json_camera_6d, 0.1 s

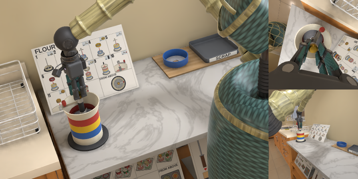R -215 8 1700, 10 80 59, -48 -48 73, 27. Camera 1208, -11 -81 -58
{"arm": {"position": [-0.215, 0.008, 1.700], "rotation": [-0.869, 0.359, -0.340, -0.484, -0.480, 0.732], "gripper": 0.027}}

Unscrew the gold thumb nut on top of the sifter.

{"arm": {"position": [-0.213, 0.007, 1.699], "rotation": [-0.563, 0.534, -0.631, -0.820, -0.263, 0.508], "gripper": 0.022}}
